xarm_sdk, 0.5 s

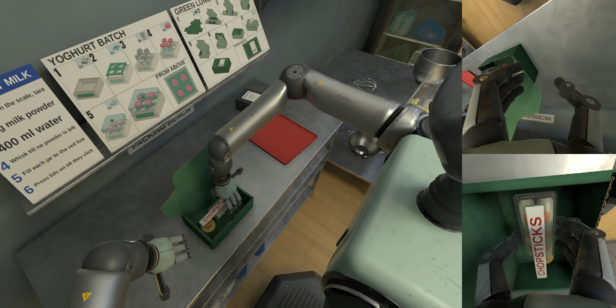R 516 -19 63, 0 0 -100, -100 4 0, 53, tips 0 -36 145, 23 34 147, 0 34 147, -23 34 147. L 472 254 196, 16 -34 -93, 54 82 -21, 52, tips 0 36 145, 23 -34 147, 0 -34 147, -23 -34 147. Base. Camera 174 314 886, 44 -49 -76, -77 -63 -4
right.set_servo_cartesian([516.3, -18.9, 62.7, -180.0, -0.2, -92.5])
right.set_gripper_position(358)
right.move_thumb(0.0, -36.5, 144.7)
right.move_index(23.0, 34.3, 146.6)
right.move_middle(0.0, 34.4, 146.8)
right.move_ring(-23.0, 34.4, 146.6)
left.set_servo_cartesian([472.2, 254.0, 196.4, -167.5, 18.5, 150.5])
left.set_gripper_position(351)
left.move_thumb(0.0, 35.8, 144.7)
left.move_index(23.0, -33.7, 146.8)
left.move_middle(0.0, -34.0, 146.5)
left.move_ring(-23.0, -33.8, 146.6)
base.move(0.0, 0.0, 0.0)

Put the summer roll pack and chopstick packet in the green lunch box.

right.set_servo_cartesian([515.9, -18.8, 28.3, -179.8, -0.2, -92.5])
right.set_gripper_position(258)
right.move_thumb(0.0, -33.5, 144.7)
right.move_index(23.0, 32.3, 146.7)
right.move_middle(0.0, 32.3, 146.7)
right.move_ring(-23.0, 32.3, 146.5)
left.set_servo_cartesian([471.6, 254.2, 196.7, -167.4, 18.6, 150.5])
left.set_gripper_position(352)
left.move_thumb(0.0, 35.6, 144.7)
left.move_index(23.0, -33.4, 146.8)
left.move_middle(0.0, -33.5, 146.5)
left.move_ring(-23.0, -34.2, 146.7)
